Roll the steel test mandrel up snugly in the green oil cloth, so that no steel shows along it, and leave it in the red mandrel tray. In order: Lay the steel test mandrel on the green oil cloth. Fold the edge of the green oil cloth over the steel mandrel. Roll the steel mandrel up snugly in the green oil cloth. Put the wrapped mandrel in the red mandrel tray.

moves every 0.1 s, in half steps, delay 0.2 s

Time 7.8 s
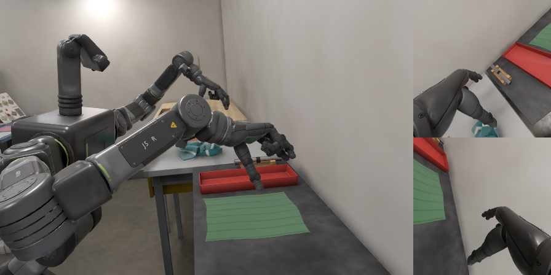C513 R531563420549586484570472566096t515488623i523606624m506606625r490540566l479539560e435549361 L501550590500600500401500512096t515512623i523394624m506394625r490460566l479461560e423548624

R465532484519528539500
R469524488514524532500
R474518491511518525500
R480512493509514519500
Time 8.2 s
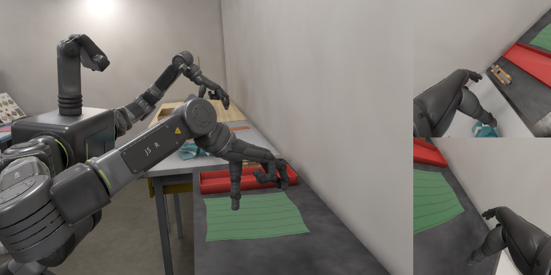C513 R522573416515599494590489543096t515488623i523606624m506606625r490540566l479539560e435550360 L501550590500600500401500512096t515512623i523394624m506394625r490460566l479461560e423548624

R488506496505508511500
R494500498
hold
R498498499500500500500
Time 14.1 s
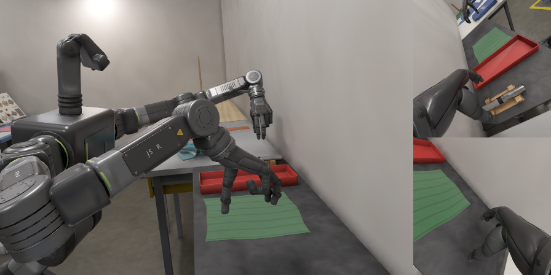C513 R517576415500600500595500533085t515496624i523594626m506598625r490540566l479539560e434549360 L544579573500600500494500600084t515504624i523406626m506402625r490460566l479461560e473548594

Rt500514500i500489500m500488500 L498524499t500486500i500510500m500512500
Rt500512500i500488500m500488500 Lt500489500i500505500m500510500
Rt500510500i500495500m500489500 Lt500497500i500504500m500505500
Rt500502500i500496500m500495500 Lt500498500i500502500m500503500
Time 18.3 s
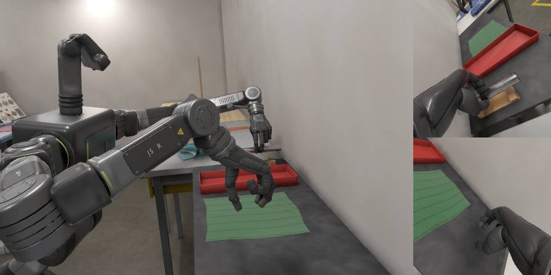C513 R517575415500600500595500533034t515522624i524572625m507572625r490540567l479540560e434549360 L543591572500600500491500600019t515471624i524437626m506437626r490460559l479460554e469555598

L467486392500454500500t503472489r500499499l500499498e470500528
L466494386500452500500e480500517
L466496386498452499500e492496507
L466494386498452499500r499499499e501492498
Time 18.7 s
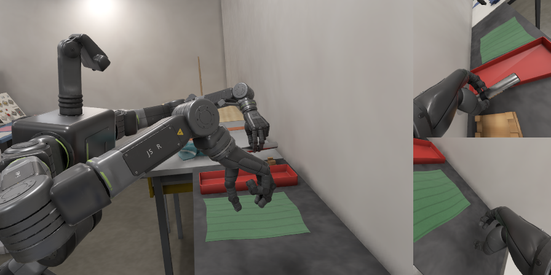C513 R517576415500600500595500533034t515522624i524572625m507572625r490540567l479540560e434549360 L537586553499600501463499593019t515471624i524437626m506437626r490459557l478459551e463553605

L465496388497452500500e514490488
L467494389498452499500e529486474
L469496390500452500500e544486460
L467494389500452500500e552488449
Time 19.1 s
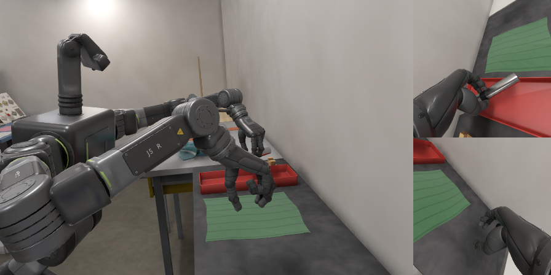C513 R517575415500600500595500533034t515522624i524572625m507572625r490540567l479540560e434549360 L531587530500600500434500576019t515471624i524437626m506437626r490458556l478458551e462552605

L467494392499452502500e558486434
L467494389498452499500e565482414
L469496390500450500500e567484401
L467496392500452500500e565486387
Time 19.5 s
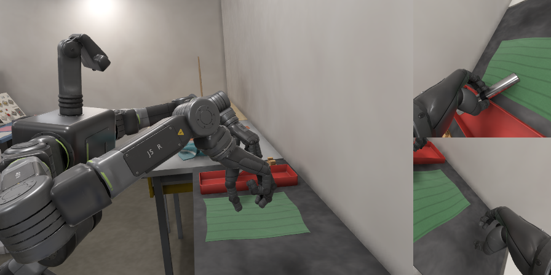C513 R517575415500600500595500533034t515522624i524572625m507572625r490540567l479540560e434549360 L525587508499600500413499550019t515471624i524437626m506437626r490458556l478458551e472549595

L469496390500452500500e560484370
L469502393500452500500e549488365
L468512398500454500500e537496364
L475538425500466500500e523514398
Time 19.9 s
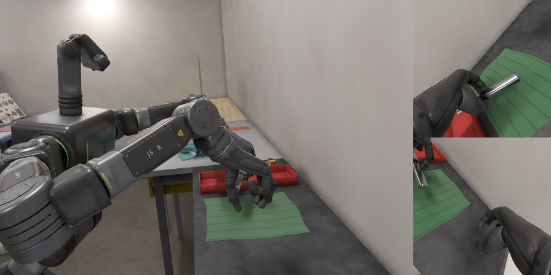C513 R517576414500600500595500533034t515522624i524572625m507572625r490540567l479540560e434549360 L519588486500600500402500519019t515471624i524437626m506437626r490458556l478458551e485546573

L485560457498478499500e512530437
L493560485e504534474
L497542498e501526491
L496518502e500512497
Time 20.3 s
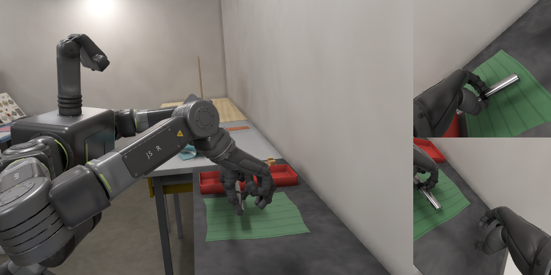C513 R517576414500600500595500532034t515522624i524572625m507572625r490540567l479540560e434549360 L515598472500600500400500497019t515471624i524437626m506437626r490458556l478458551e490549552

L496504502e500504497
L497494500500500500500e500498497
Le501498498
hold
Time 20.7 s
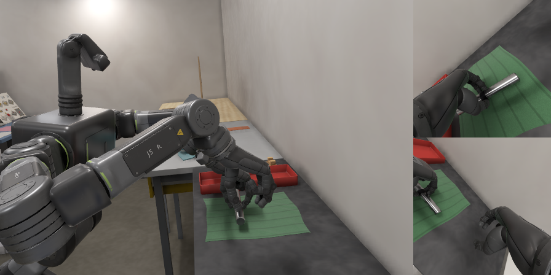C513 R517576414500600500595500533034t515522624i524572625m507572625r490540567l479540560e434549360 L514602471500600500400500497019t515471624i524437626m506437626r490458556l478458551e490552551

hold
hold
hold
R496496505 L499490504
R498496506
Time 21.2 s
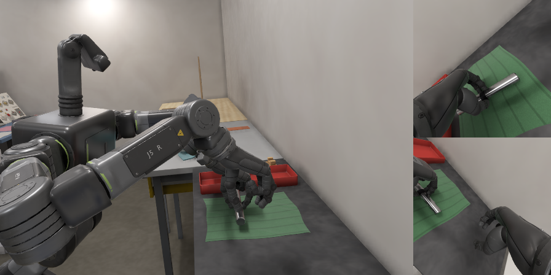C513 R517576414500600500595500533034t515522624i524572625m507572625r490540567l479540560e434550360 L514602471500600500400500497019t515471624i524437626m506437626r490458556l478458551e490552550

hold
hold
hold
L497502500
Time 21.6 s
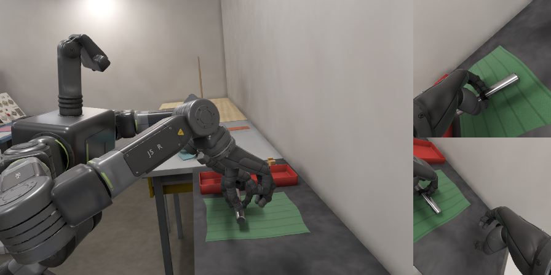C513 R517576415500600500595500533034t515522624i524572625m507572625r490540567l479540560e435549361 L515602472500600500400500497019t515471624i524437626m506437626r490458556l478458551e490552551

L496512502
L498520503
L499516502
L499508502
hold
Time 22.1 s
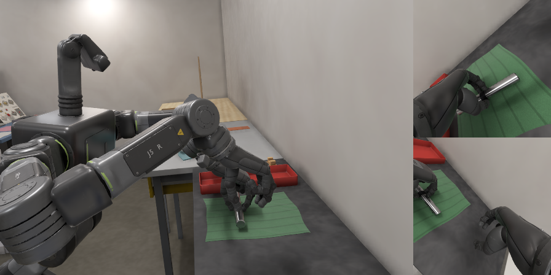C513 R517576415500600500595500533034t515522624i524572625m507572625r490540567l479540560e435549361 L514605472500600500400500497019t515471624i524437626m506437626r490458556l478458551e490554551

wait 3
L499494502
L499496502
hold
hold
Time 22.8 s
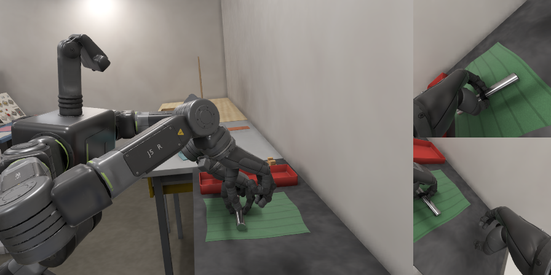C513 R517575415500600500595500533034t515522624i524572625m507572625r490540567l479540560e435549361 L515607472500600500400500497019t515471624i524437626m506437626r490458556l478458551e490555551

L498500503t502486496i498508498m500507497
Lt500501500i500501500m500501500
Li500499500m500499500
Lt500501500i500498500m500498500
Lt500501500i500498500m500498500
Lt500502500i500497500m500497500
L499498502t500506500i500492500m500493500r500500503l500501503
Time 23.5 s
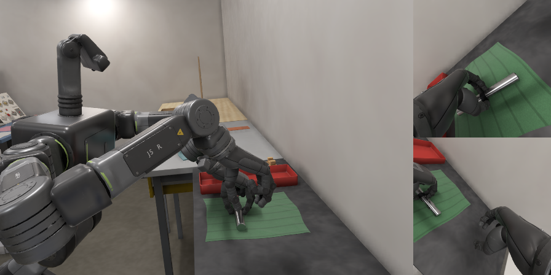C513 R517576415500600500595500533034t515522624i524572625m507572625r490540567l479540560e435549361 L515607472500600500400500497023t515474625i524436626m506435626r490458556l478458551e490555551

Lr500501504
Lt500503500i500496500r500502507l501502506
Ll500501503
Lt500499500r500500504l500500503
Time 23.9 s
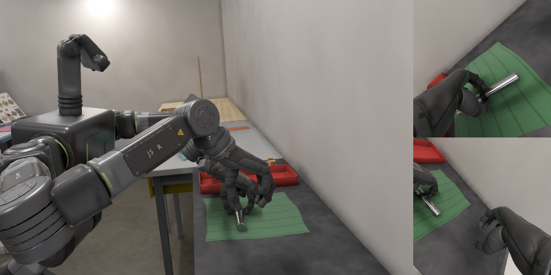C513 R517576415500600500595500533034t515522624i524572625m507572625r490540567l479540560e435550361 L515607472500600500400500497035t515479625i524429626m506429626r490458558l478459553e490555551

Lr500500502l500500502
R489502505501504498500 L499486502r500500502
R473510510501512498500 L499468502r500500502
R453520517500522500500 L494446508l501500501
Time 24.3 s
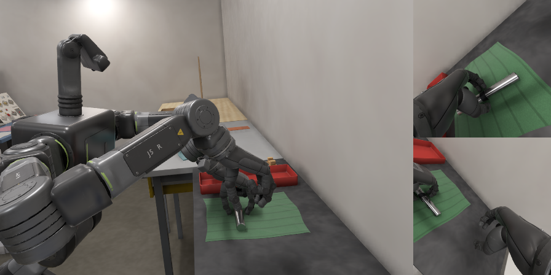C513 R517576415500600500595500533034t515522624i524572625m507572625r490540567l479540560e435549361 L515607472500600500400500497036t515479625i524428626m506428626r490460564l478460557e490555551

R435530524500532500500 L487430521e497458518
R431538537500534500500 L473436544
R436546550500530500500 L458462568l500501501
R454554566499522502500 L446488584
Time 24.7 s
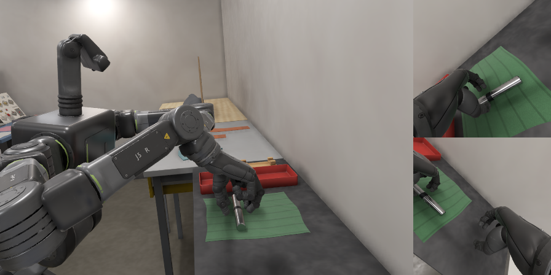C513 R509580417500600500598500519034t515522624i524572625m507572625r490540567l479540560e431551358 L514598473500600500400500497036t515479625i524428626m506428626r490460566l479460559e490550552

R475556578 L444498590
R490552582e562516538 L446504587
R495546575 L452516576
R495536561 L464524556e479510552
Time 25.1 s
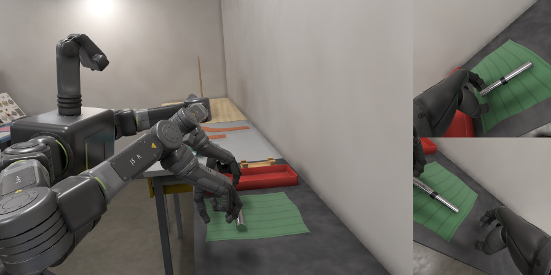C513 R500590430500600500600500503034t515522624i524572625m507572625r490540567l479540560e435554361 L504593488500600500400500497036t515479625i524428626m506428626r490460566l478461560e487548567

R497528545 L481530526e490512525
R497516528 L494526505
hold
hold
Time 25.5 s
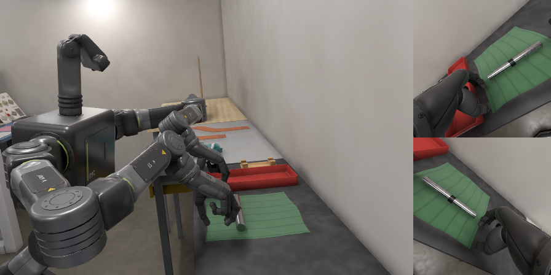C513 R499599442500600500600500503034t515522624i524572625m507572625r490540567l479540560e445557367 L497598500500600499400500497036t515479625i524428626m506428626r490460566l478461560e483550578

L497498500
hold
L499498502
hold
R500498500
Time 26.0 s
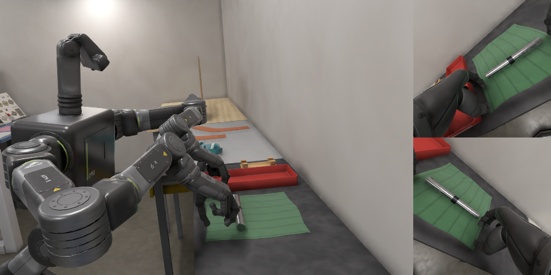C513 R499600444500600500600500503034t515522624i524572625m507572625r490540567l479540560e446558368 L497600500500600500400500497036t515479625i524428626m506428626r490460566l478461560e483551577

R501500498 L500498500
hold
hold
hold
R496512502 L498512499
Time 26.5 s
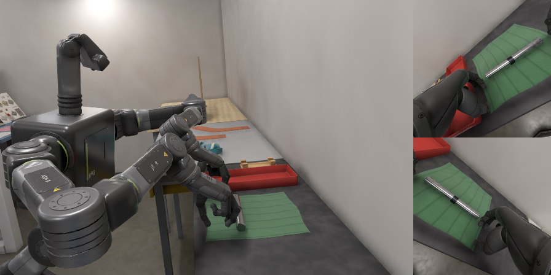C513 R499600443500600500600500503034t515522624i524572625m507572625r490540567l479540560e446558368 L497600500500600500400500497036t515479625i524428626m506428626r490460566l478461560e483551577

R496526502500502500500 L497526498
R496534502 L497534498
R498530503 L497530498501500498500
R496518502 L498516499
hold
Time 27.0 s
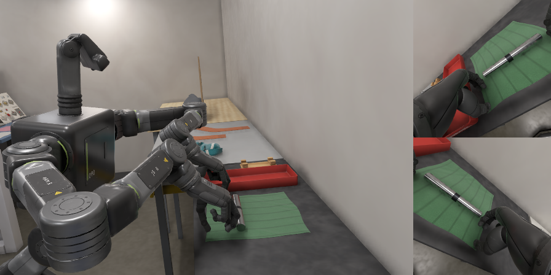C513 R499604444500600500600500502034t515522624i524572625m507572625r490540567l479540560e446560369 L497605499500600500400500497036t515479625i524428626m506428626r490460566l478461560e483554577

hold
hold
hold
hold
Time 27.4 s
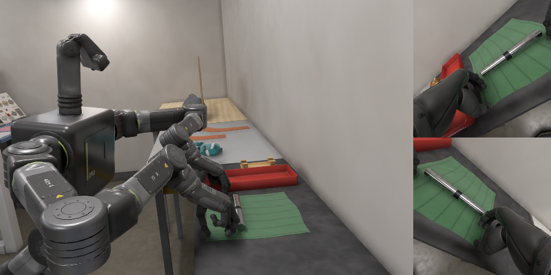C513 R499607444500600500600500502034t515522624i524572625m507572625r490540567l479540560e445562369 L497607499500600500400500497036t515479625i524428626m506428626r490460566l478461560e483556576

R500500500 L499500502
R499502502 L497502500
R499504502 L497504500
R499504502 L498504499
R497504500t500499500 L500506500
Rm500501500 Lm500500499
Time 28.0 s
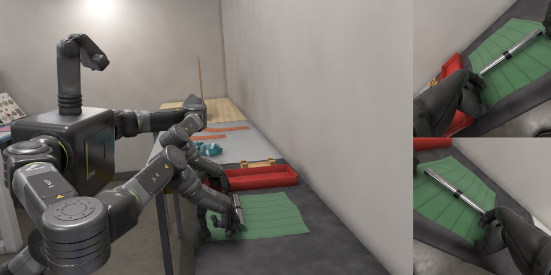C513 R499608444500600500600500502034t515522624i524572625m507571625r490540567l479540560e446562369 L497607499500600500400500497036t515479625i524428626m506428626r490460566l478461560e483556576

Li500500499
R500504500
Ri500501500
Lt501499500
